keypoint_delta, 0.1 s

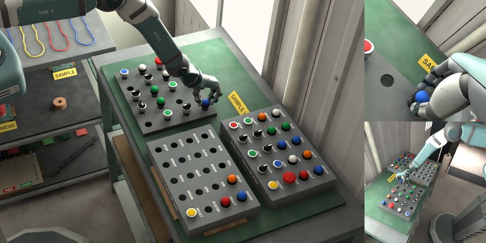R 104 1214 1260, 0 100 0, 91 0 42, 22, tips 15 28 125, 21 65 126, 4 66 125. Camera 1276, 2 72 69, 100 -2 0

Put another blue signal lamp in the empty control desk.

R500494500514499506487499494t501508498i499496499m500497499
